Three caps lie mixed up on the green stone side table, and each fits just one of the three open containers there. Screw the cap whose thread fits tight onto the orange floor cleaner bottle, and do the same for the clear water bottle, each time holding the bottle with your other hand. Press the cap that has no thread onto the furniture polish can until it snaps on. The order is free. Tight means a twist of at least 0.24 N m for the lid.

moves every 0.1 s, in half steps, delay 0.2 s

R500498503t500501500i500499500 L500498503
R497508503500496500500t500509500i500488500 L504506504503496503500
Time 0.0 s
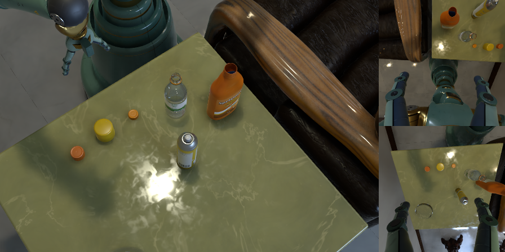C567 R455700371500600500580500559083t500451596i500549597e408682406 L521696431500600500419500441083t500550596i500451597e544669487

R494526500500492500500t500512500e490526487 L511518503506490506500
R487552496500484500500t500511499i500490499e481546479 L525540503513478513500
R480580492500476500500t500507500i500501500e469564480 L540562503523466522500
R474602489500470500500t500509501i500483500e462568488 L552584504529456531500
R470618488500464500500t500499500i500496500e462570493 L561598504530448538500
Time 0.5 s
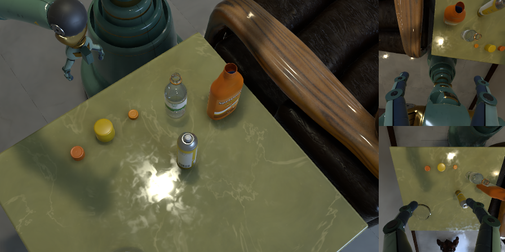C567 R453709370500600500575500566063t500463596i500537597e406688404 L524702431492599507427499432083t500550596i500451597e547671487

R469624489500462500500t500498499e462572499 L562606502529444545500
R467628488499462499500t500499499 L562610497524442549500
R467628488499462499500t500509500i500485498 L556612488517440551500
R467628488500460500500t500502500i500501500 L552612481512440554500
R467626488500460500500 L545612474505440555500
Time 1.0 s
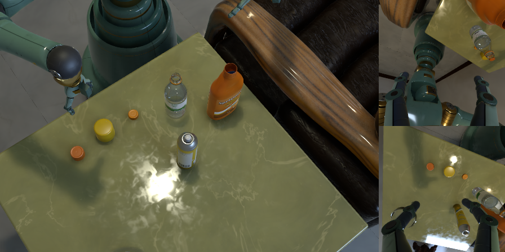C567 R445742365500600500549500587056t500465596i500532597e395707403 L540730430447583517469500405083t500550596i500451597e560689486

R469626486500462500500 L539612466499440555500e520598497
R469626486499462501500 L532612459495442554500e508600491
R466628486499462501500e510526490 L526610453488442552500e501610484
R467620488499464499500e518530487 L521602453483446548500
R472608489499466499500 L515592456482452541500
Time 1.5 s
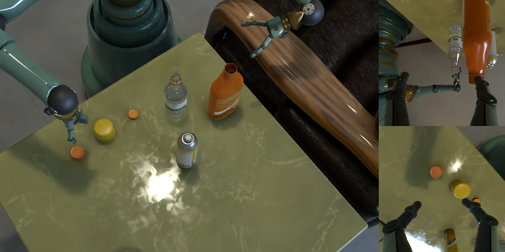C567 R436777361500600500514500599055t500467596i500532597e391717404 L550759419414545478525500403083t500550596i500451597e568715486

R479584490500474500500 L511570466485462530500
R486558494500482500500 L507546479487474518500
R490530499500490500500 L504522490493486510500
R496510501 L500508500
L497500503
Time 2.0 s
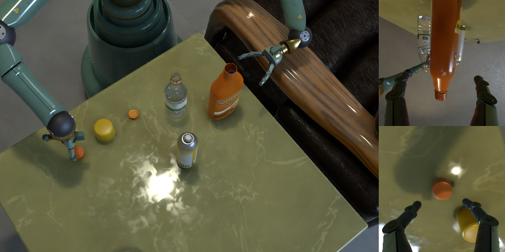C567 R430800358500600500489500599055t500467596i500533597e396723401 L553778409419515444557500418083t500550596i500451597e564739483

hold
hold
hold
R501496501
R500494503 L499494504
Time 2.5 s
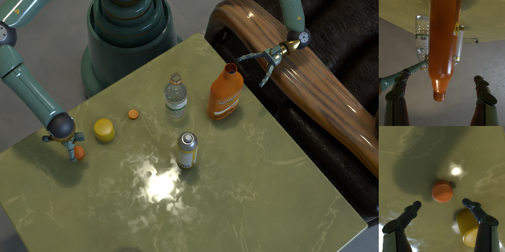C567 R430801358500600500489500599055t500467596i500533597e396723400 L553779409419514443558500418083t500550596i500451597e563740482

hold
R500496503
hold
hold
R500508503t500501500i500499500 L490500496
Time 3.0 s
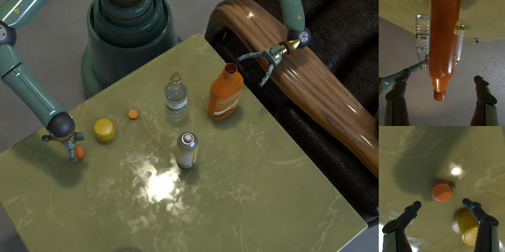C567 R430800358500600500489500599055t500467596i500533597e396723400 L553778409419514443557500418083t500550596i500451597e564740483

R500520503t500507500i500489499 L479500487
R500532503t500501500i500499500 L462502476500498500500
R500540503t500509500i500488499 L449504466
R500536503497500500500t500498500i500504500 L445504462497496500500
R501526501 L446502464
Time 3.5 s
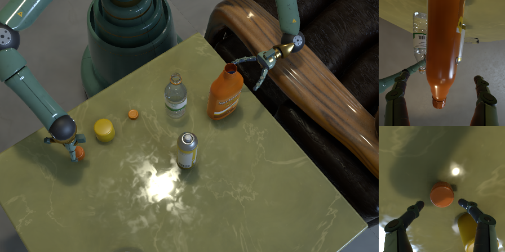C567 R430806359500600500489500599047t500470596i500528597e398725399 L548779405419514443558500419083t500550596i500451597e563740482

R499512501 L457500472
L472502483
L486500494
hold
hold
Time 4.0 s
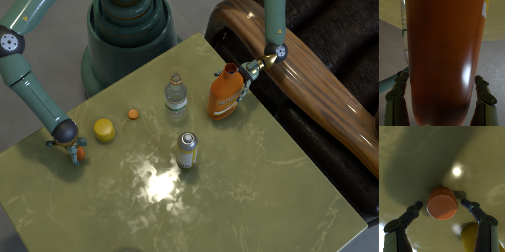C567 R430811358500600499489501599051t500469596i500531597e401727398 L537780397420514441559500419083t500550596i500451597e560743477

hold
hold
hold
L501498501
hold
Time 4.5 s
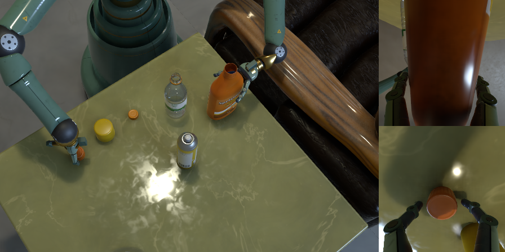C567 R430811358500600499489501599051t500469596i500531597e401727398 L536780397420514441559500420083t500550596i500451597e560743477

L500498503
hold
hold
Rt500505500i500495500 Lt500495500i500505500
hold
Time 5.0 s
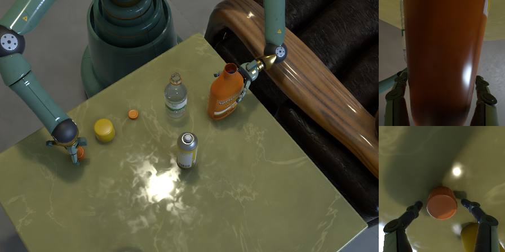C567 R430811358500600499489501599051t500469596i500531597e401727398 L537780397420514441559500419083t500550596i500451597e560743477

Rt500505500i500495500 Lt500495500i500505500
Rt500505500i500495500 Lt500496500i500504500
Rt500505500i500495500 Lt500496500i500504500
Rt500505500i500495500 Li500504500
Rt500501500i500499500 Lt500497500i500504500
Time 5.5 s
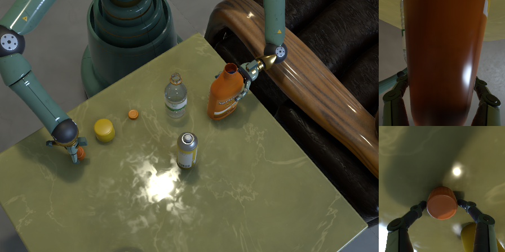C567 R430811358500600499489501599038t500476596i500525597e401727398 L537780397420514441559500420074t500543597i500458597e560743477

Rt500515496i500478493 Li500504500
Rt500528487i500461478 Lt500497500i500504500
Rt500535478i500455464 Lt500497500i500504500
Ri500456465 Li500504500
Rt500535478i500455463 Lt500497500i500499500
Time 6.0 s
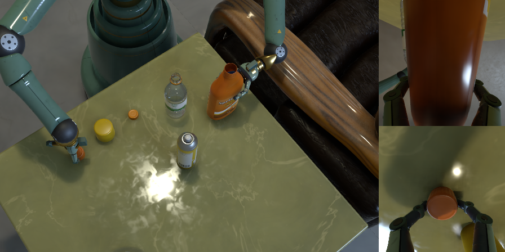C567 R430811358500600499489501599033t500479596i500522596e401727398 L537780397420514441559500419064t500538597i500463597e560743477

Rt500534479 Li500507500
Lt500484500i500527497
Lt500470494i500546484
Lt500461487i500553472
R501490501 L500500503
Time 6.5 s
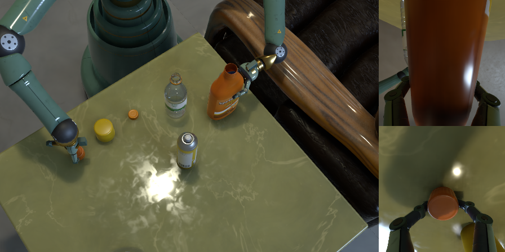C567 R430811358500600499489501599032t500480595i500523596e401727398 L537780397420514441559500419057t500534597i500466597e560743477

R501474501 Lt500460484i500552469
R516454504500498500500 L500502503t500461484
R538434507500492500500 L500504503i500553468
R568426508500486500500
R596428511500484500500 L501504504
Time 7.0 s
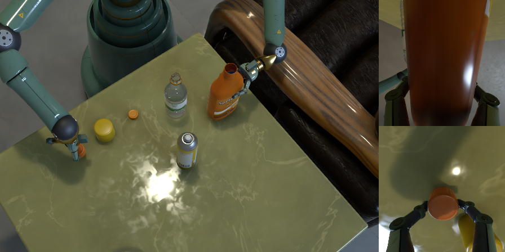C567 R432804359500600499488501599032t500480595i500523596e399725399 L536780397420513441559499419055t500532597i500467597e560743476

R612432512501482501500
R615432515501480501500
R615432517500478500500e568474471
R615432520499478499500e578470473
R612432526500480500500
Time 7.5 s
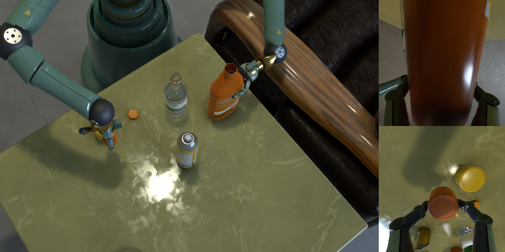C567 R459786361500600500471500596032t500480595i500522596e407720394 L536781397420513441559499419055t500532597i500467597e560743476

R609432534500480500500
R606430543501478499500
R604432551501478499500e581468495
R601432557500480500500e583464501
R597432561500480500500e588466508
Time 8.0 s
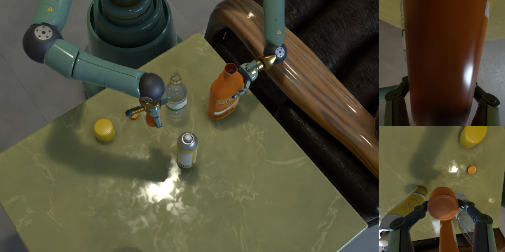C567 R489768370500600500453500588032t500480595i500523596e427713389 L536781397420513441559499419055t500532597i500467597e560743476

R594432567500480500500
R592434571499478499500
R590438571500478500500
R591440570500480500500e592474537
R590456563500480500500e592484543
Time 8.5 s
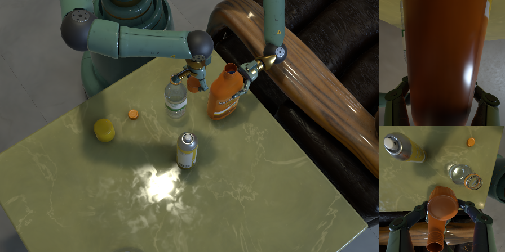C567 R515750387500600500436500577032t500480595i500523596e449704391 L537781397420513441559499419055t500532597i500467597e560743476

R587478552500478500500e588498547
R572496538501480499500
R551502525500486497500
R527502513499492499500
R510502504
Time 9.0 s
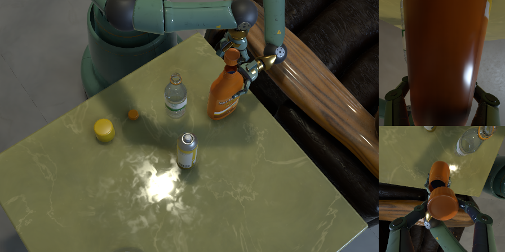C567 R538743401500600500423500563032t500480595i500523596e475701403 L537781397420513441559499419055t500532597i500467597e560743476

hold
hold
hold
hold
hold
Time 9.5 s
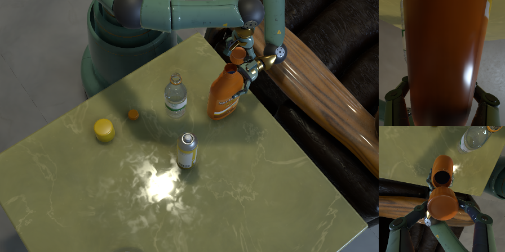C567 R540743401500600500422501562032t500480595i500523596e476702405 L537781397420513441559499419055t500532597i500467597e560743476

R496498501
hold
R496500501
hold
hold
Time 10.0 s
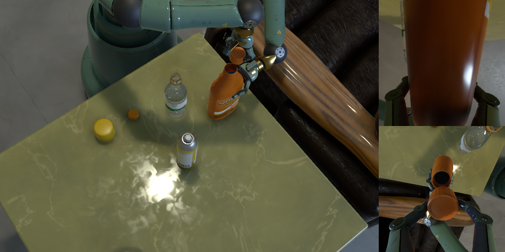C567 R539743401500600500422501562032t500480595i500523596e476702404 L537781397420513441559499419055t500532597i500467597e560743476

R491502492
R486508483
R483514480
R483516483
R489516489
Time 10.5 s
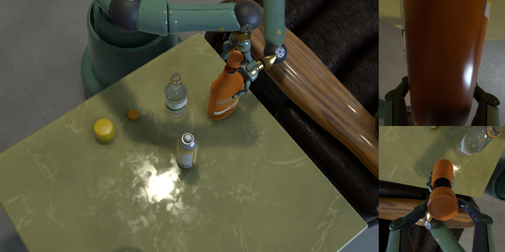C567 R538745399500600500422501562032t500480595i500523596e475702403 L537781397420513441559499419055t500532597i500467597e560743476

R494516497
R499514501
R499512501
hold
hold
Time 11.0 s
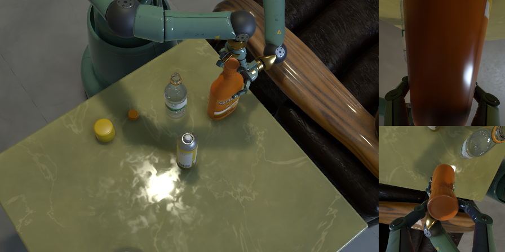C567 R536749396500600500422501562032t500480595i500523596e473705401 L537781397420513441559499419055t500532597i500467597e560743476

hold
R499506501
R499514501
R497518503
R496516501500504500500
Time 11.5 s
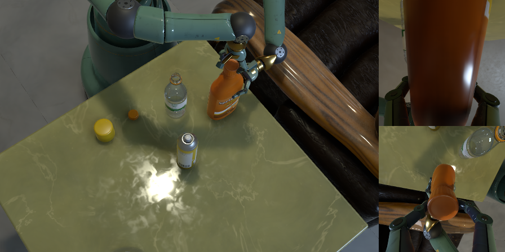C567 R536752396500600500422501562032t500480595i500523596e473706401 L537781397420513441559499419055t500532597i500467597e560743476

R497508500500524500500e506498503
R499502501500550500500
R499500501500576500500
R497500500500594500500
R497500500500602500500e504494504
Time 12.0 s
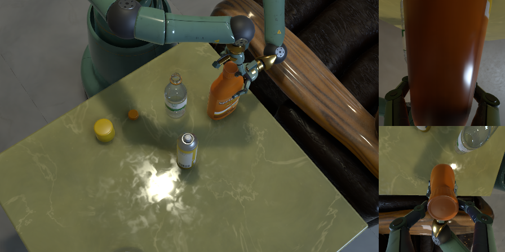C567 R536754397500600500440501580032t500480595i500523596e473706401 L537781397420513441559499419055t500532597i500467597e560743476

R496500501500602500500
R497502503500602500500
R497500503500602500500e507492507
R499500501500602500500
R499500501500604500500
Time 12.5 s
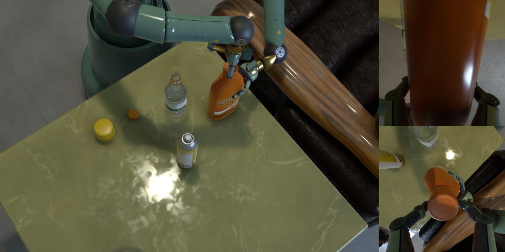C567 R536754396500600500529500596032t500480595i500522596e473704401 L537781397420513441559499419055t500532597i500467597e559743476

R497500503501604501500e507492507
R497500503501602501500 L500504503
R499500501500602500500
R499500501499602501500
R497500503499602501500e507488510
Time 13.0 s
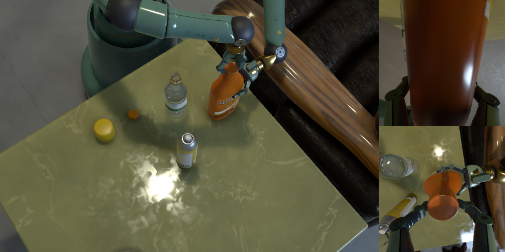C567 R536754397500600500595500532032t500480595i500522596e473701402 L537781397420513441559499419055t500532597i500467597e560743476

R499500501500602500500
R499500501500602500500
R499500501500604500500
R499500501500604500500e507490510
R499500501500602500500
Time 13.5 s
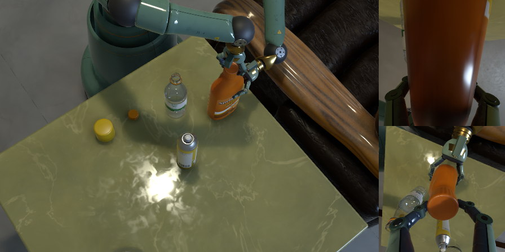C567 R536754397500600500581501442032t500480595i500522596e474699404 L537781397420513441559499419055t500532597i500467597e560743476

R499500501500602500500
R499500501500602500500
R499500501500602500500
R497500500500602500500e501510496
R497500500501604501500
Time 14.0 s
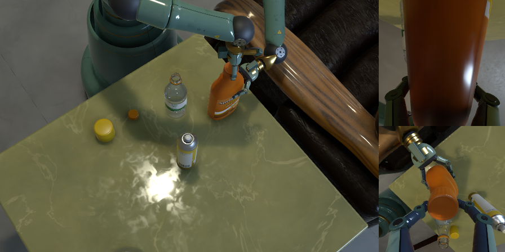C567 R536754397500600500500500400032t500480595i500522596e475696406 L537781397420513441559499419055t500532597i500467597e559743476

R499500499501600501500e501510499
R499500501500582500500 L500504503501498499500
R497500500500560500500
R497500500500534500500
hold
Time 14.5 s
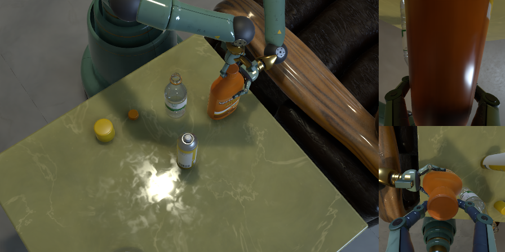C567 R536754397500600500426500433032t500480595i500522596e475696406 L537781397420513441559500419055t500532597i500467597e560743476

hold
hold
R499500499500510500500
R499500499500518500500
hold
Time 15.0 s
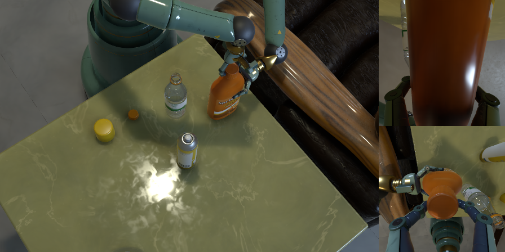C567 R536754397500600500420500440032t500480595i500522596e475696406 L537781397420513442559500419055t500532597i500467597e559743476

Li500552470
hold
hold
R497500497499512499500
R497500497499518499500
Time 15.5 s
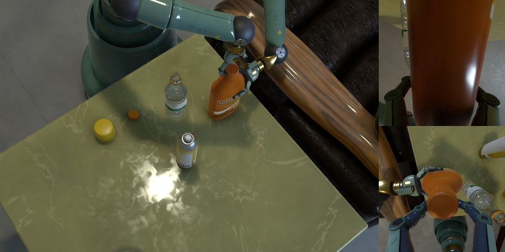C567 R536754397500600501416500445032t500480595i500522596e475696406 L537781397420513442559500419055t500533597i500467596e559743476

R497500497500514500500
hold
hold
Rt500519493i500471487 Lt500478496i500532492
Rt500499500i500499500 Lt500499500i500500501
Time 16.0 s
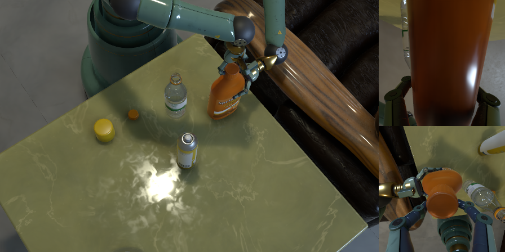C567 R536754397500600501413500451031t500480595i500522596e475696406 L537781397420513442559500419055t500533597i500468596e559743476

Rt500498500i500502500 Lt500502500i500498500
Rt500496500i500504500 Lt500503500i500496500
R497498500t500490500i500510500 Lt500508500i500490500
Rt500486500i500513500 L497496503t500514499i500484500
Rt500490501i500509501 Lt500511500i500487500
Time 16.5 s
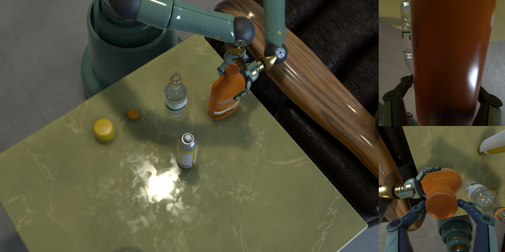C567 R536755397500600500412500452039t500475595i500525596e475696406 L537782397420514441559500420062t500537596i500464596e560743476

Rt500496501 Lt500506500i500494500
Ri500501500
hold
hold
hold
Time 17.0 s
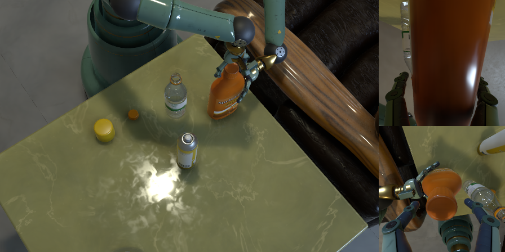C567 R536754397500600500412500452060t500464597i500535597e475696406 L537781397421514441560500420083t500550596i500450597e560743477

hold
hold
R497492503
R497476503
R490458496500490500500 L503498506
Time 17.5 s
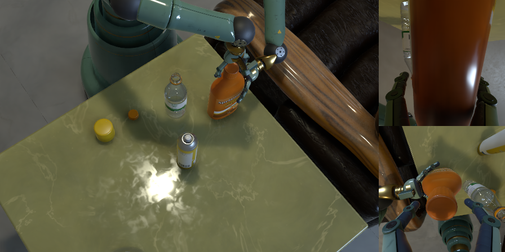C567 R536754397500600500412500452060t500464597i500535597e475696406 L537781397421514441560500420083t500550596i500451597e560743477

R476442487500470500500 L513496513
R457448478499444499500 L533494527
R438474467499418499500e443490469 L553490543e514488520
R426494461500402500500e435502464 L557490559501496499500
R422500460500396500500e432508464 L544492572503488497500
